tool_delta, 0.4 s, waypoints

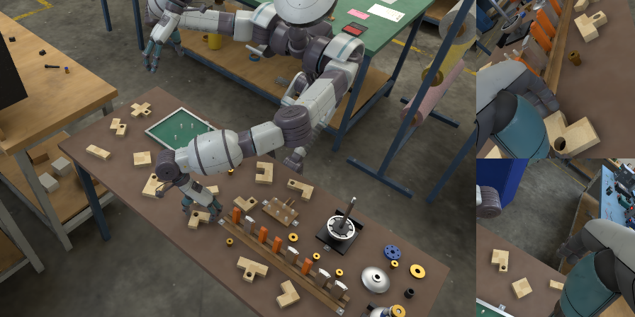R -212 812 1224, 0 100 0, -64 0 -77, 119, tips 21 -14 152, 30 130 154, 6 130 155. L -67 1211 826, 0 100 0, -98 0 19, 72, tips 21 -11 153, 30 -103 154, 6 -104 154. Base. Camera 1243, 4 73 68, 100 -6 0

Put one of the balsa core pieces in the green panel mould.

R500500500t500500500 L500500506500500500494t500498500i500502501m500506500 B500500500
